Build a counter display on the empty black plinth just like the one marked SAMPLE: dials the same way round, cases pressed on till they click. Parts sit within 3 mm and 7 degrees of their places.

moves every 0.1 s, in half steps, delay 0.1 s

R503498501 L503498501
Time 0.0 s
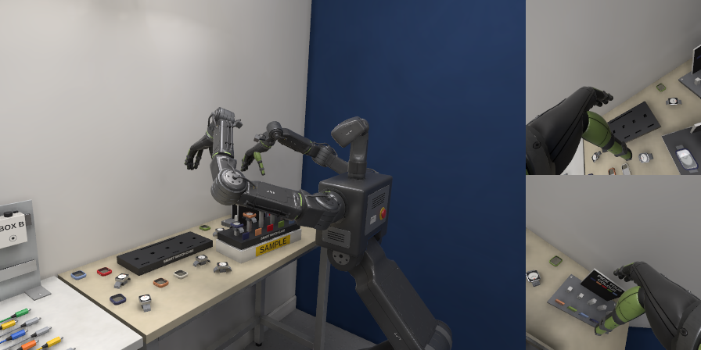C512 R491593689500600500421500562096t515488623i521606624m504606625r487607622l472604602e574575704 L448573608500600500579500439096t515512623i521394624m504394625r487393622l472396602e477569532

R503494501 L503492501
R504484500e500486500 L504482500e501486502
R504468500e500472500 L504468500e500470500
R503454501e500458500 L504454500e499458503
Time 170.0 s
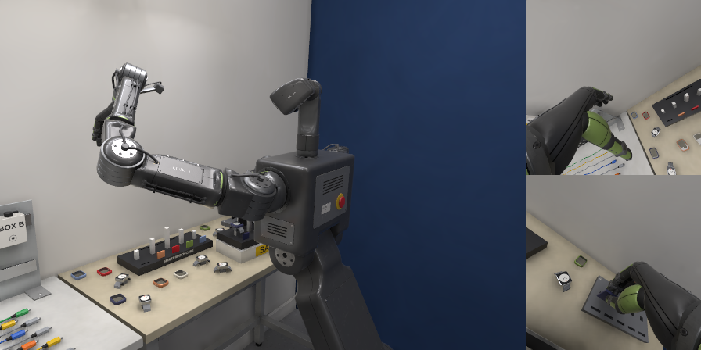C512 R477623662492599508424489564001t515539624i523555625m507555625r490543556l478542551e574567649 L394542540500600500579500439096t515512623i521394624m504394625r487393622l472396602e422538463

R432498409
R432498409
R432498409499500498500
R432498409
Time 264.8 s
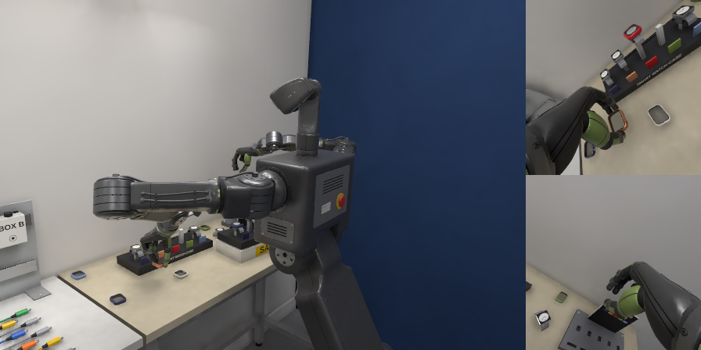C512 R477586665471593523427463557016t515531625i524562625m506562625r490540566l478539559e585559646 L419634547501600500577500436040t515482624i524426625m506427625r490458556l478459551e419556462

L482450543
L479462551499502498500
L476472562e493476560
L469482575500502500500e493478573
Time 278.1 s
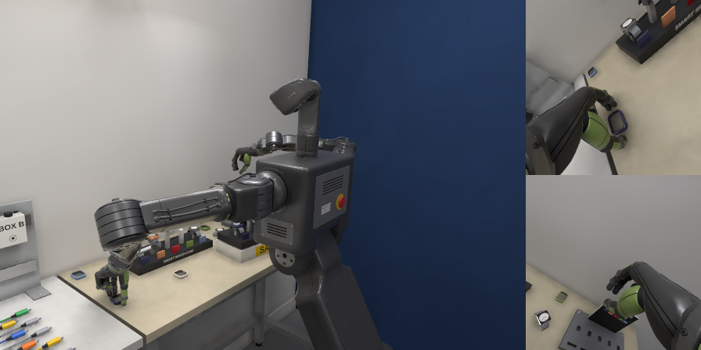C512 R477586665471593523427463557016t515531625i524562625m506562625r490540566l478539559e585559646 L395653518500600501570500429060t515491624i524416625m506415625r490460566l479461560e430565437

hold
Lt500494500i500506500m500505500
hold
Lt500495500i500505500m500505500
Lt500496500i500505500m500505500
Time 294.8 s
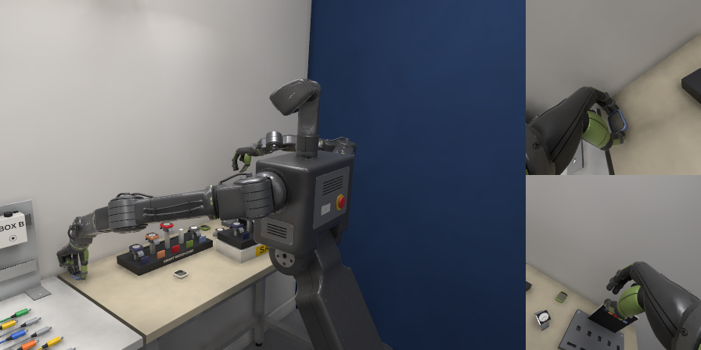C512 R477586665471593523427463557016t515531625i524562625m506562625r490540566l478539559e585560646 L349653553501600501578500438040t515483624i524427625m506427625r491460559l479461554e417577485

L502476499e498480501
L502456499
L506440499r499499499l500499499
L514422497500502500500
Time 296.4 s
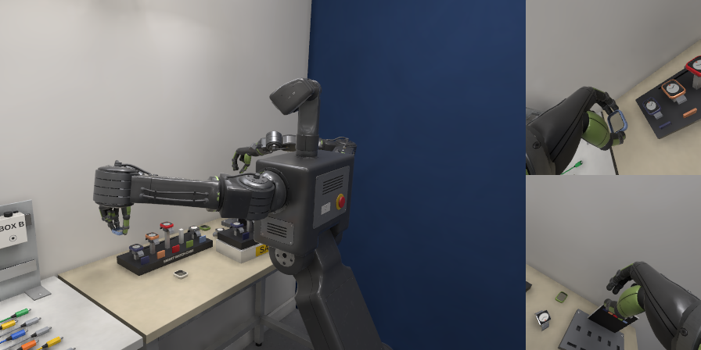C512 R477586665471593523427463557016t515531625i524562625m506562625r490540566l478539559e585559646 L391614556500600501577501436040t515483624i524427625m506427625r490458556l478458551e419553464

L601498529499502498500e495484530
L594498541
L585500551
L576500560
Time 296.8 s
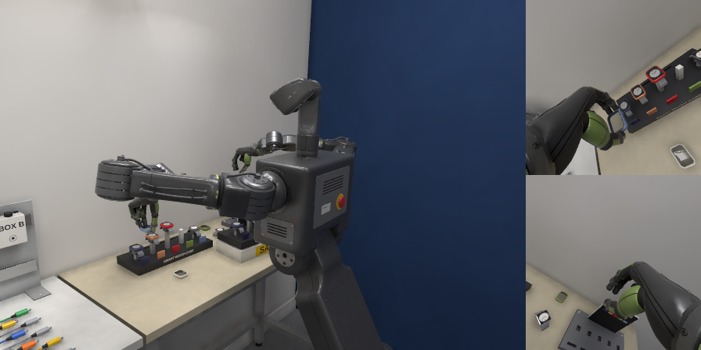C512 R477586665471593523427463557016t515531625i524562625m506562625r490540566l478539559e585559646 L411614564500600501576500436040t515483624i524427625m506427625r490458556l478458551e417550473

L566498567501502497500
L558496576t500485497m501507498r500499500e501492592
L547498582500502500500e507492600
L540498590e513498604
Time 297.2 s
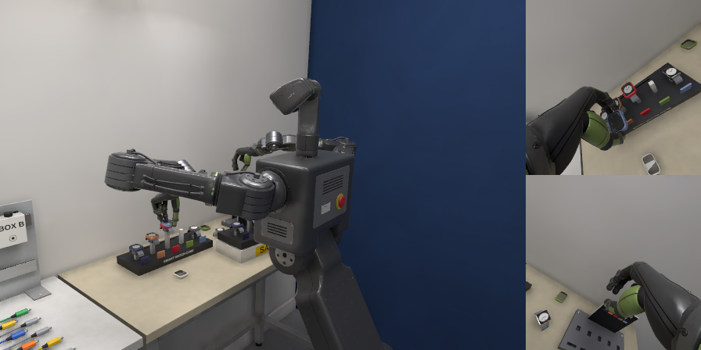C512 R477586665471593523427463557016t515531625i524562625m506562625r490540566l478539559e585559646 L423614581501600500576500435040t514483624i524427625m507427625r490457556l478458551e417549492

L534500595e520506603
L529502600502502499500e527504599
L526506602
L524512598
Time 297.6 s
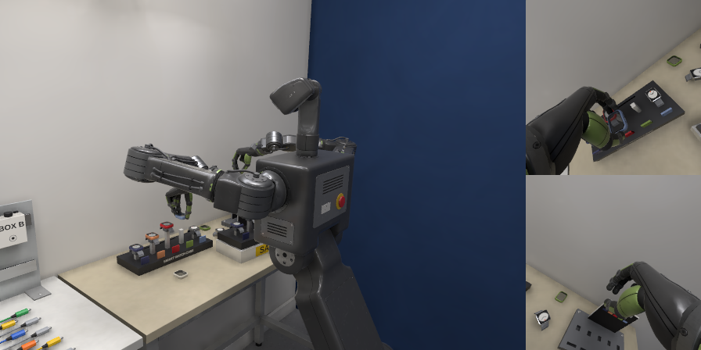C512 R477586665471593522427463557016t515531625i524562625m506562625r490540566l478539559e585559646 L429615603501600500575499434040t514483624i524427625m507427625r490457556l478458551e422550514

L523520592
L520532578
L517538563501502502500
L511540542
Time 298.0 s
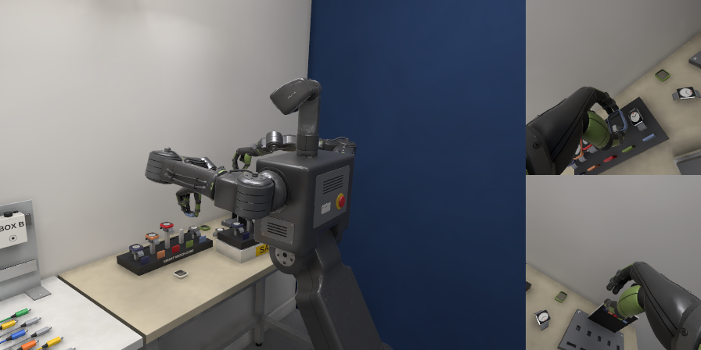C512 R477586665471593522427463557016t515531625i524562625m506562625r490540566l478539559e585559646 L434621621502600500575499434040t514483624i524427625m507427625r490457556l478458551e431557530

L505540522e520522526
L502538508
L501530502
L500522500
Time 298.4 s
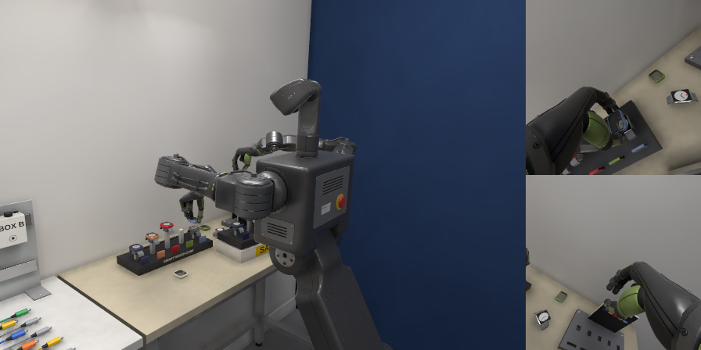C512 R477586665471593523427463557016t515531625i524562625m506562625r490540566l478539559e585559646 L435630624501600500574499433040t514483624i524427625m507427625r490457556l478458551e434562534

L499516498t502484498m499507498
L501508497
hold
hold
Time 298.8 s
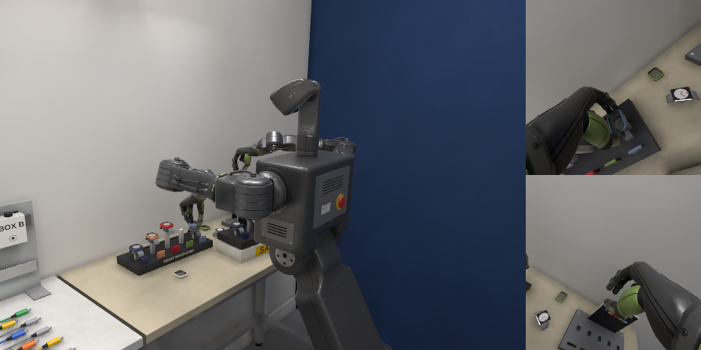C512 R477586665471593522427463557016t515531625i524562625m506562625r490540566l478539559e585559646 L435632625501600500575500433040t515483624i524427625m506427625r490457556l478458551e434563535

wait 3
L498498496
L497498495
hold
hold
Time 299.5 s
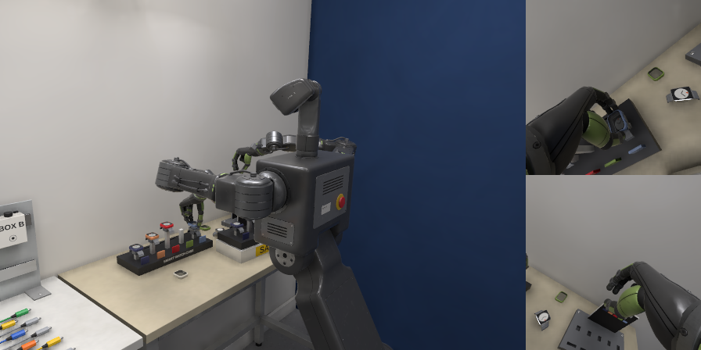C512 R477586665471593522427463557016t515531625i524562625m506562625r490540566l478539559e585559646 L434632624501600500575500433040t515483624i524427625m506427625r490457556l478458551e434563534

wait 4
L501502497
L500506496499500498500
L500508496
L499504498
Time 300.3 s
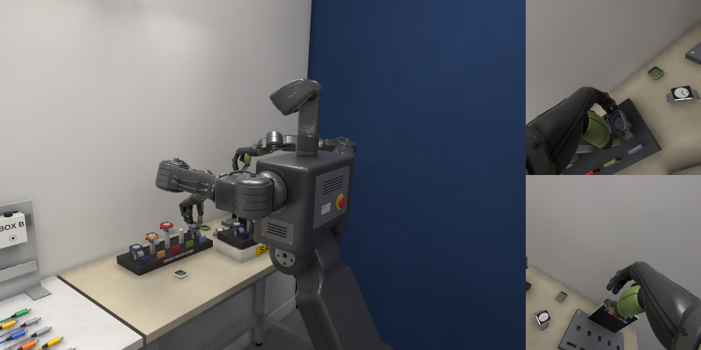C512 R477586665471593522427463557016t515531625i524562625m506562625r490540566l478539559e585559646 L434633624502600500574499433040t515483624i524427625m506427625r490457556l478458551e434564535

L501504497
L501504497
L501504497
L501504497
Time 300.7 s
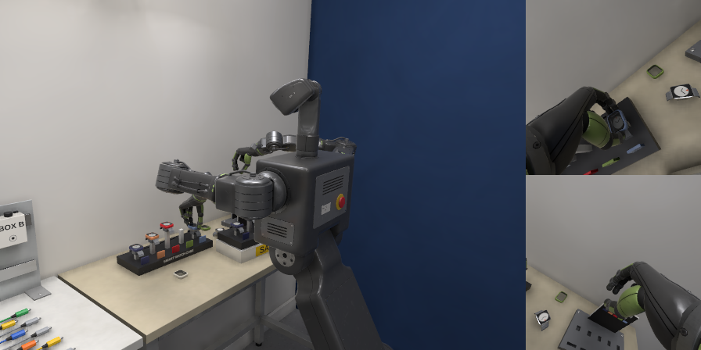C512 R477586665471593522427463557016t515531625i524562625m506562625r490540566l478539559e585559646 L434635624502600500575499433040t515483624i524427625m506427625r490457556l478458551e434565535

hold
L500500496
hold
hold
hold
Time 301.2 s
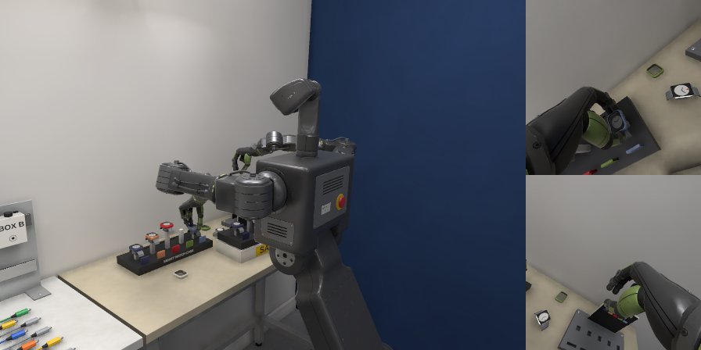C512 R477586665471593522427463557016t515531625i524562625m506562625r490540566l478539559e585559646 L434636624502600500575499433040t515483624i524427625m506427625r490457556l478458551e434565535

L501500497t502473493i499513497m500512496r500500501l500501501
L501504497t504459486i498521494m499519493
L501508497t504456483i497523493m499521492
L501510497t504455483i497524493m499523492r500500499l501499500
L500514496
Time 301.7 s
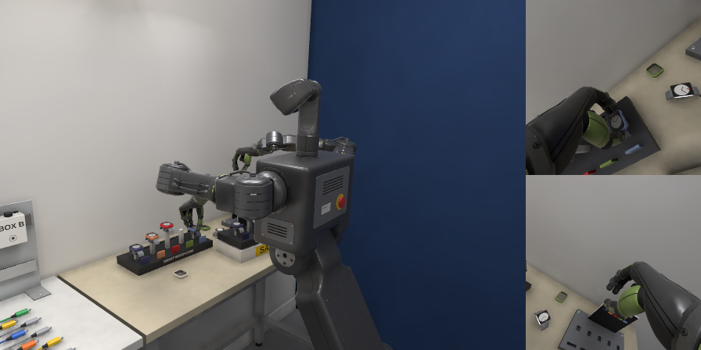C512 R477586665471593523427463557016t515531625i524562625m506562625r490540566l478539559e585559646 L434637624502600500575499433038t515481624i523428625m506428625r490457557l478459552e434566535

L500518496t505455482
L500522496
L500524496499500498500
hold
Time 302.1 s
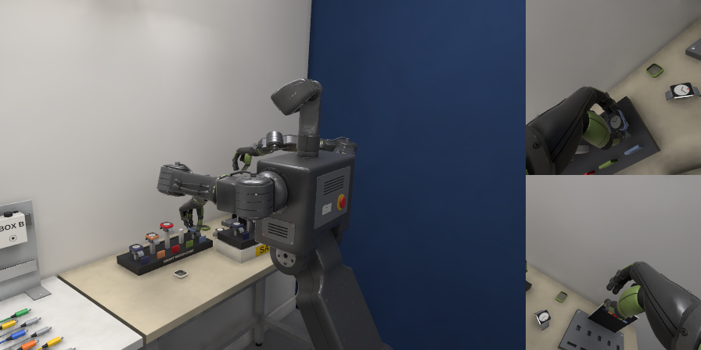C512 R477586665471593523427463557016t515531625i524562625m506562625r490540566l478539559e585559646 L434637625502600501574499433039t514482624i524429625m506429625r490457556l479458551e435567535

hold
L502514495
L502506495
L500498496
L500494496
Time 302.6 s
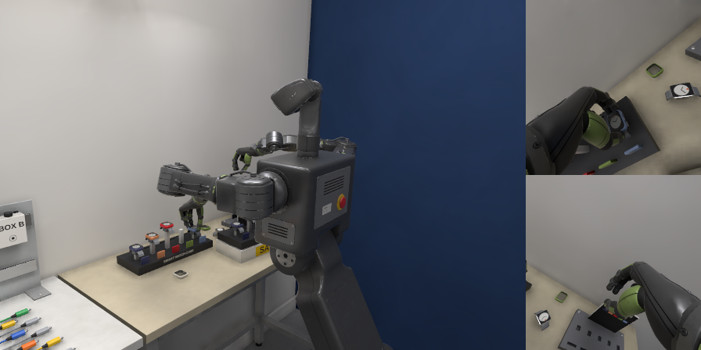C512 R477586665471593522427463557016t515531625i524562625m506562625r490540566l478539559e585559646 L434637624502600500575498433038t514482624i524429625m506429625r490457556l479458551e434567535

L502490495
L502488495
hold
hold
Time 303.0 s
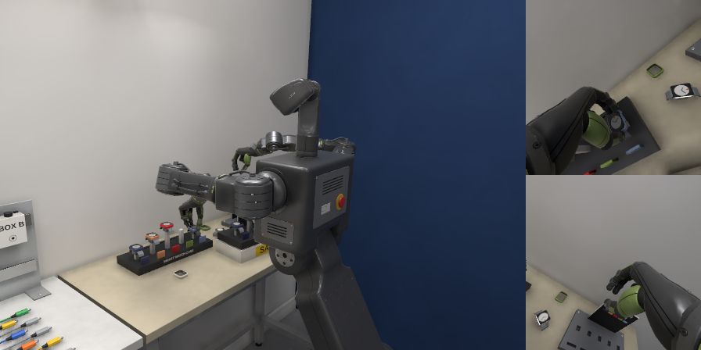C512 R477586665471593522427463557016t515531625i524562625m506562625r490540566l478539559e585559646 L434636624502600500574498433038t514482624i524429625m506429625r490457556l479458551e434566534

hold
hold
L501502497e505494504
L501504497e505498504
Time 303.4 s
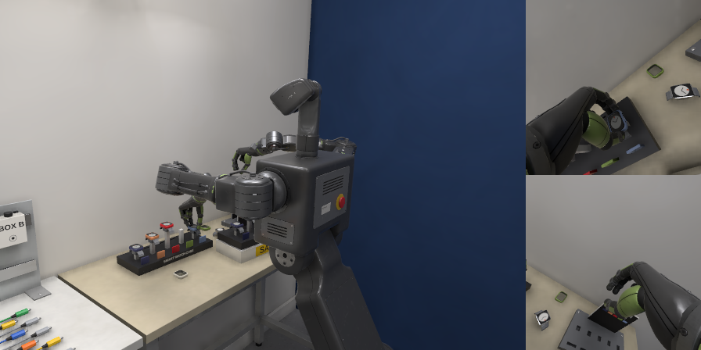C512 R477586665471593523427463557016t515531625i524562625m506562625r490540566l478539559e585559646 L434636624502600500575498433038t514482624i524429625m506429625r490457556l479458551e434565535

L501502497
hold
L501500497
hold
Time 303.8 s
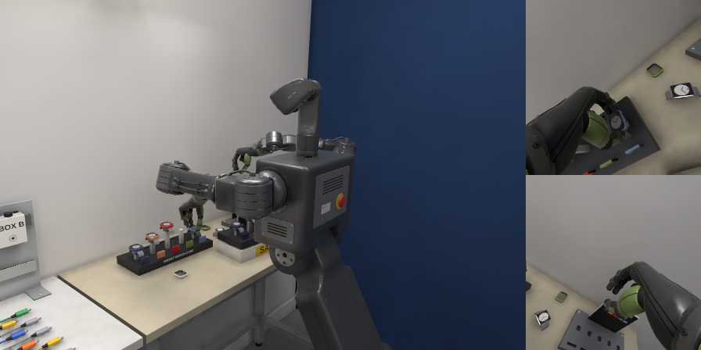C512 R477586665471593522427463557016t515531625i524562625m506562625r490540566l478539559e585559646 L434637624502600500575498433038t514482624i524429625m506429625r490457556l479458551e434566535

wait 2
Lt502475494i499512497m500512496
Lt500500501i500501500m500501500
Lt500502500i500498500m500498500
Lt500503499i500495500m500496500
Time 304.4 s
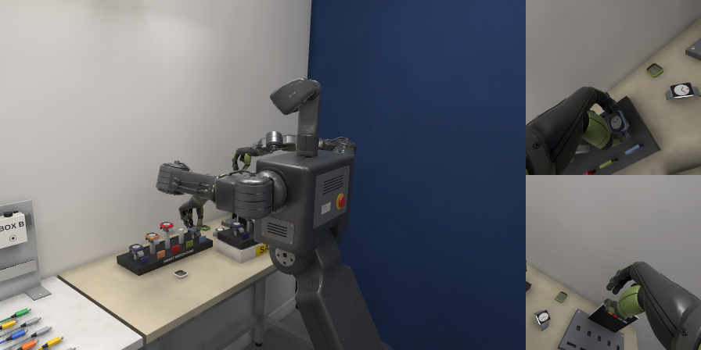C512 R477586665471593522427463557016t515531625i524562625m506562625r490540566l478539559e585559646 L434637624502600500575498433042t514485625i524428625m506428625r490457556l479458551e434566535

Lt500507499i500489500m500489500r500501502l500501501
Lt501509499i500487500m500487500r500502504l500500503
Lt501505500i499493500m500492500r500501503l500502505
Lt501501500r500501506l500501503
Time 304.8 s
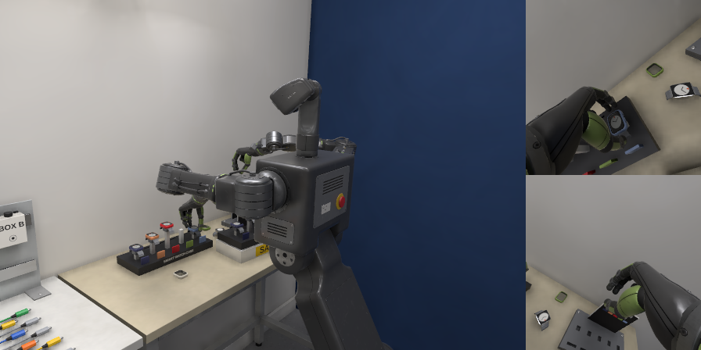C512 R477586665471593522427463557016t515531625i524562625m506562625r490540566l478539559e585559646 L434637624502600500575498433062t515493624i524415625m506415625r490459560l478459554e434566535

Lt500498501l501503504
Lr500501505
Ll501501503
hold
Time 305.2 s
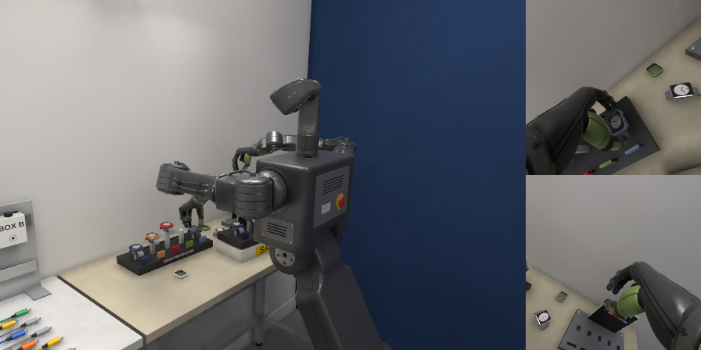C512 R477586665471593522427463557016t515531625i524562625m506562625r490540566l478539559e585559646 L434637624502600500575498433060t515491625i523416625m506415625r490460566l479462559e434566535

Ll500499501
L500492496
L500482496
L501470497500504500500
L501460497500510500500
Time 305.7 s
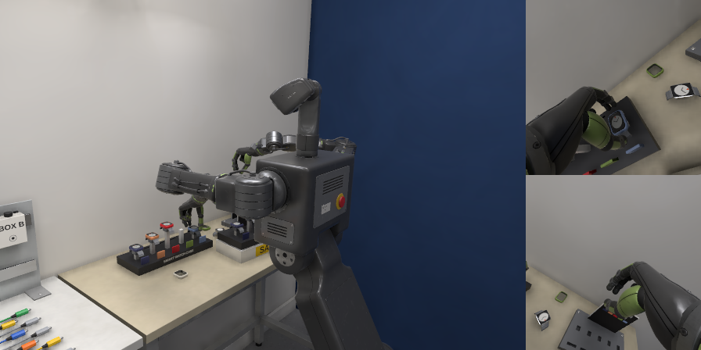C512 R477586665471593522427463557016t515531625i524562625m506562625r490540566l478539559e585559646 L434635624502600500574498433060t515491625i523416625m506415625r490460566l479461559e434564534

L497454495499518503500
L494454489499528503500
L493458486499532503500
L491462482499532503500e482476473
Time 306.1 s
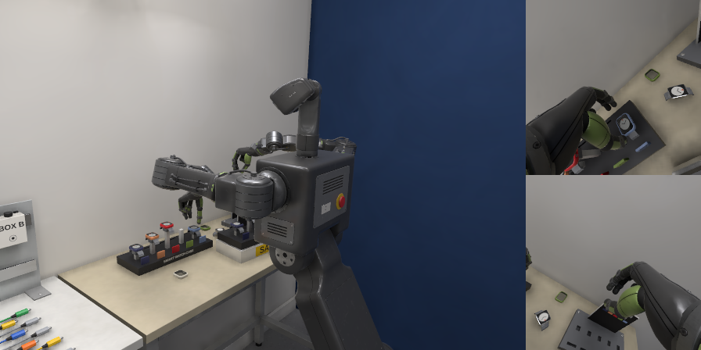C512 R477586665471593522427463557016t515531625i524562625m506562625r490540566l478539559e585559646 L433625623500600499560499420060t515491625i523416625m506415625r490460566l479461559e430559529

L486464478497536504500
L481466472497542504500
L481472467499542503500
L478476466499540503500
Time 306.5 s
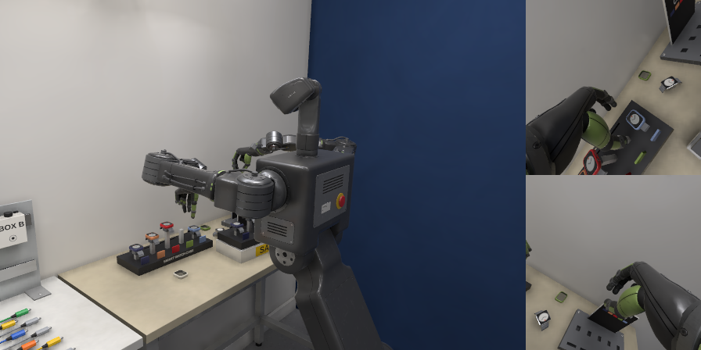C512 R477586665471593522427463557016t515531625i524562625m506562625r490540566l478539559e585559646 L430619619497600498538499408060t515491625i523416625m506415625r490460566l479461559e425556521

L476480463500542504500
L472484458500548504500
L470490455500548504500
L469492453500544504500
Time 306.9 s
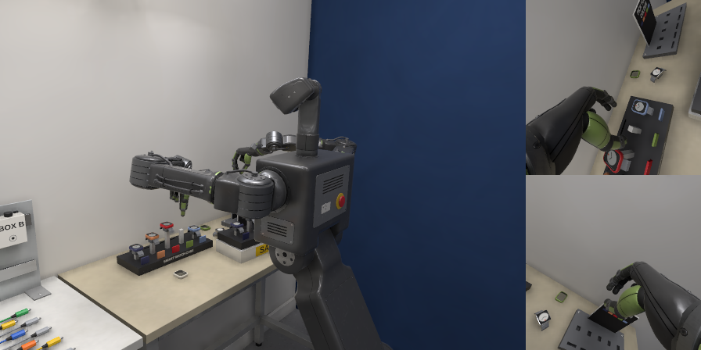C512 R477586665471593522427463557016t515531625i524562625m506562625r490540566l478539559e585559646 L424615611493600499507500400060t515491625i523416625m506415625r490460566l479461559e420557510

L473496457500536504500
L477498465499526503500
L485498476499516503500e496502484
L494498488
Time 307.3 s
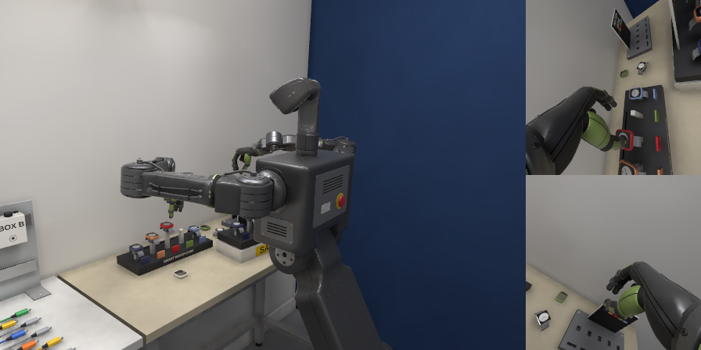C512 R477586665471593522427463557016t515531625i524562625m506562625r490540566l478539559e586559646 L419615603491600501483500401060t515491625i523416625m506415625r490460566l479461559e418559503

hold
hold
hold
B500498500
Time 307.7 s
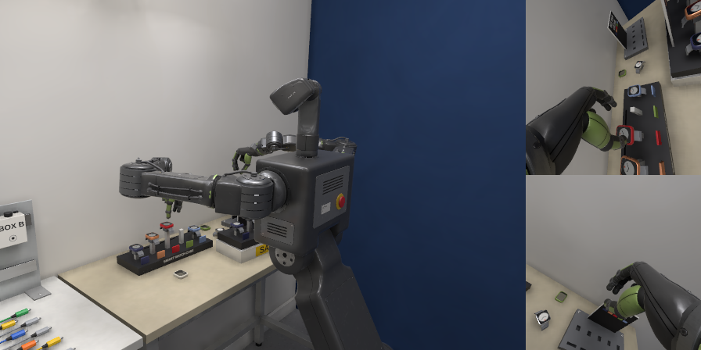C512 R477586665471593522427463557016t515531625i524562625m506562625r490540566l478539559e586559646 L418615603490600501482500402060t515491625i523416625m506415625r490460566l479461559e418559503

B500493500
B500484500
B500475500
R507500505501500502500 B499467500
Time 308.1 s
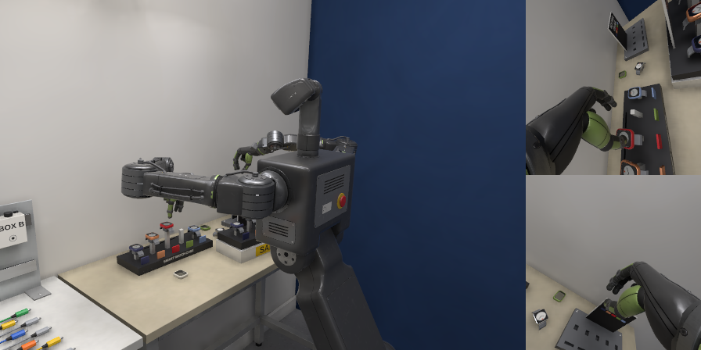C512 R480586669471593523426463557016t515531625i524562625m506562625r490540566l478539559e589559651 L421615606491600502482500402060t515491625i523416625m506415625r490460566l479461559e422559508

B499460500
B499454500
B499448501
B499444501
